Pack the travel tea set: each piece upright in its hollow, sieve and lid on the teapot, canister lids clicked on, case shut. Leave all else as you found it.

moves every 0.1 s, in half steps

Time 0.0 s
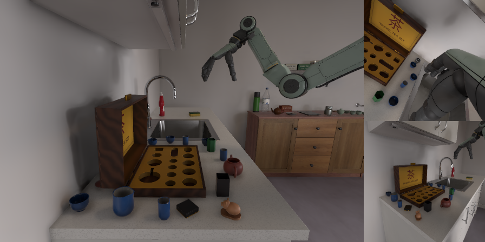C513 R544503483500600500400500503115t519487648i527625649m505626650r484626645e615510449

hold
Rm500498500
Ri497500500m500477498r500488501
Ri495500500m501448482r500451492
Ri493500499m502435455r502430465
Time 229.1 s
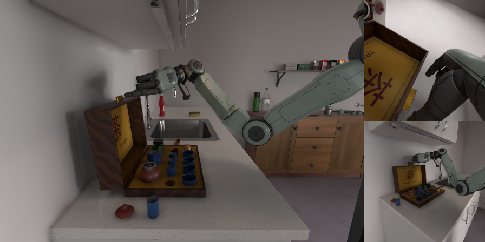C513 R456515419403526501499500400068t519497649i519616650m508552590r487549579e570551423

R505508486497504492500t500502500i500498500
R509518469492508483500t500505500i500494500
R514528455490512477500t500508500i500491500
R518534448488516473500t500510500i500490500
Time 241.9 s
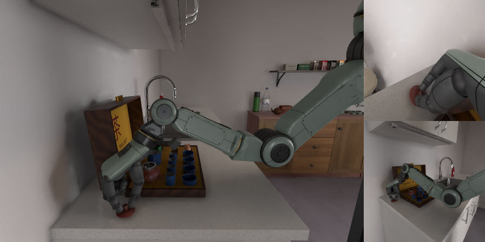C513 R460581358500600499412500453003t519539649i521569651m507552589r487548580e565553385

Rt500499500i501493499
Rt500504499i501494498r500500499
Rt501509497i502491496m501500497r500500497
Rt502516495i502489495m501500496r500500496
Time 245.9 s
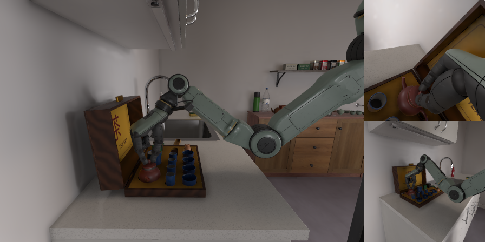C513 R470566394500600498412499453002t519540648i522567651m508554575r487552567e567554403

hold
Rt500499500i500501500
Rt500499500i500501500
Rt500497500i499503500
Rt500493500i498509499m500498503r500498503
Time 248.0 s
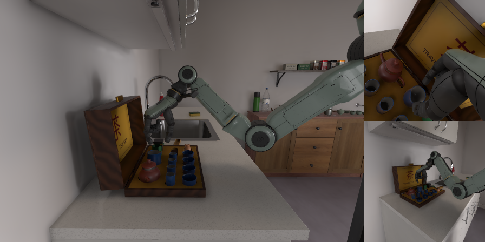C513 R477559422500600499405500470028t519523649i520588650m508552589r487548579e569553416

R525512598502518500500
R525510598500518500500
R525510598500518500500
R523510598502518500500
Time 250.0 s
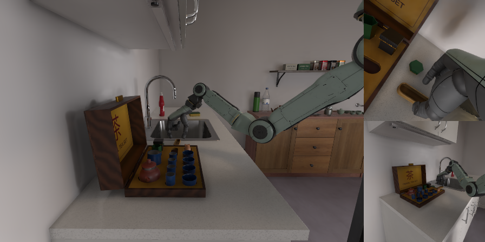C513 R492576486500600500401500510028t519523649i520589650m508552589r487548579e583555438

R498528498
R500528500
R500524500
R500516500
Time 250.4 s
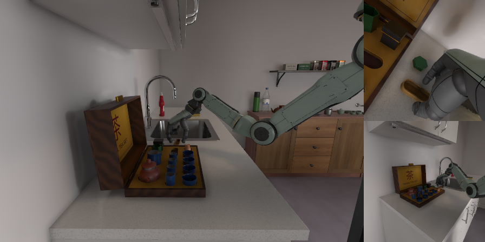C513 R492582486500600500401500510028t519523649i520589650m508552589r487548579e584556437

R500508500
hold
hold
Rt500502500i500498500
Rt500505500i500494500
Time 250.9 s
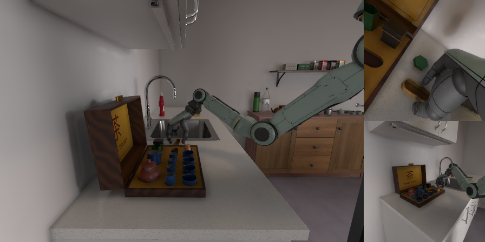C513 R492583486500600500401500510027t519524649i520588650m508552589r487548579e585557437

Rt500508500i500491500
Rt500510500i501489500
Rt500511500i501489500
Rt500510500i501492500
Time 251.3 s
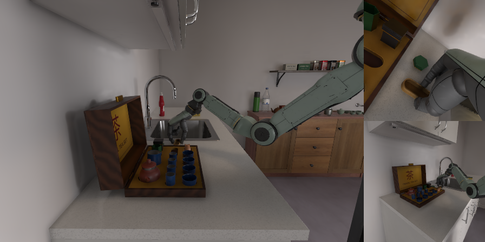C513 R492583486500600500401500510013t519534649i521578651m508552589r487548579e585557437

Rt500500499i500497499
Rt501504498i501492497m500500498r500500498
Rt501509497i502488496m500500496r500500496
Rt502512497i502488497
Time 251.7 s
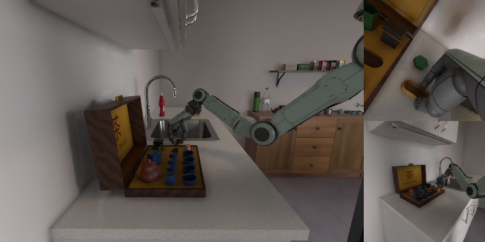C513 R492583486500600500401500510013t519532648i521576650m508552587r487548577e585557437

Rt501514497m500500496r500500496
Rm500500496r500500497
Rm500500496r500500497
Ri501488496m500500496r500501497
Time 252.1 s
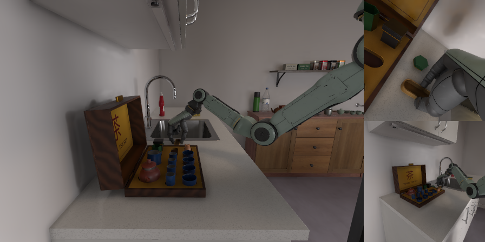C513 R492583486500600500401500510012t519534648i521576650m508552582r487548573e585557437

hold
R500496500t502512497m500500496r500501497
R500480500
R500460496i502488497m500500497r500501497
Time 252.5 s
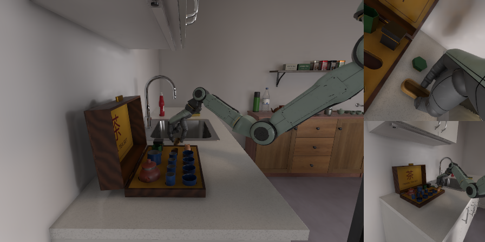C513 R492580486500600500401500510012t520533648i521576650m508553578r487549569e584556437

R498438482m500501498
R499428460500498500500
R496446430500496500500m500501499r500502499
R492472404498494498500
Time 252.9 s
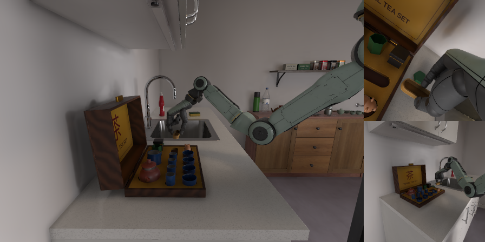C513 R491567474499600500400499508012t520534648i521576650m508554576r487551567e581555435

R493488390498494498500
R493494392500494498500
R494510402
R493524418498496498500
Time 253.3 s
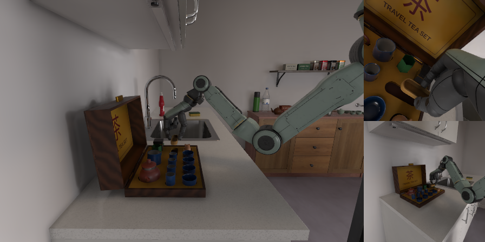C513 R490568452500600500400500505012t520534648i521576650m508554576r487552567e581560424

R496536452
R499536484
R500522498
hold
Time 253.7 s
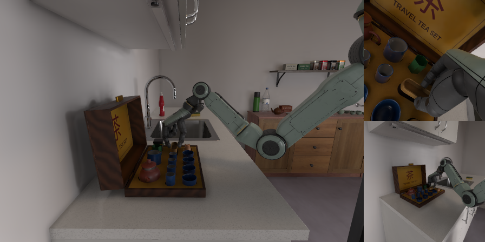C513 R489574448501600500400501504012t520534648i521576650m508554576r487552567e583564420

hold
R500508502498496496500
R500516502497494494500
R500518502
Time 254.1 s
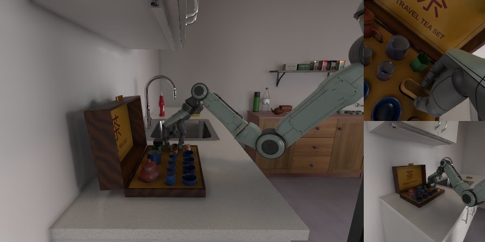C513 R489576448503600498400503501012t520534648i521576650m508554576r487552567e583563421

R500516500500498498500
R500508500
hold
hold
Rt501509498i501491498
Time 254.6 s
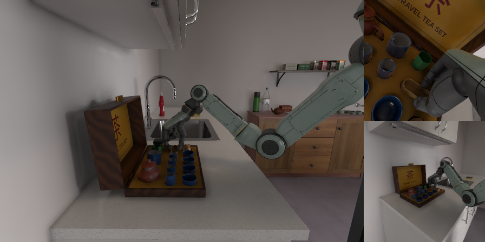C513 R489577448504600498400504501012t520534648i521576650m508554576r487552567e583563421

Rt500503499i500497499
Rt500499500i500501500
hold
Rt500499500i500501500
Rt500499500
Rt500497500i499503500
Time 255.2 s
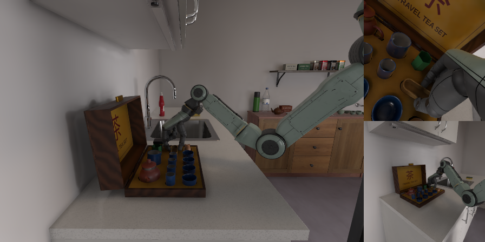C513 R489577448504600498400504501016t519531648i521579650m508554576r487552567e583563421

Rt500494500i499507500m500499503r500498503
Rt500495500m500500505r500497507
Rt500498500m500500507r500497508
Rm500500507r500498508
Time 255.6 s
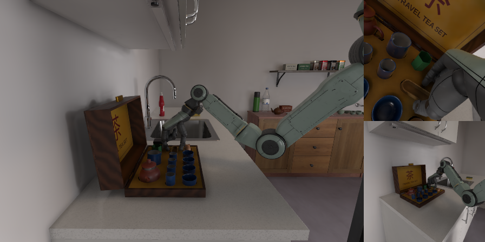C513 R489577448504600498400504501024t519526649i520585650m508553581r487549573e583563421

Rm500501505r500500506
R500498500m500500503r500500504
R500492500m500500503
R500484500
